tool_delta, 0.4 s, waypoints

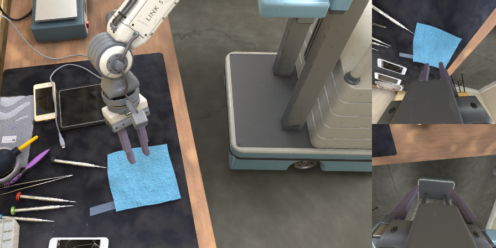R 32 624 962, 0 100 0, 1 0 100, 80. L -86 719 386, 14 95 -28, 81 5 58, 25. Camera 1569, 2 84 54, 100 -2 0

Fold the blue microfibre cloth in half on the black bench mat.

R500500500 L529435546510487546500
